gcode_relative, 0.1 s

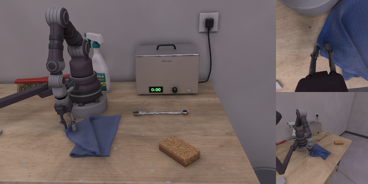R 108 -135 20, -11 12 -99, 71 70 0, 21. Camera 871 -451 497, -70 58 -41, 66 75 -5

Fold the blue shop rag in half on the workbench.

G91 G1 X1.0 Y1.4 Z-0.3 A0.1 B-0.1 C0.0 S12.6
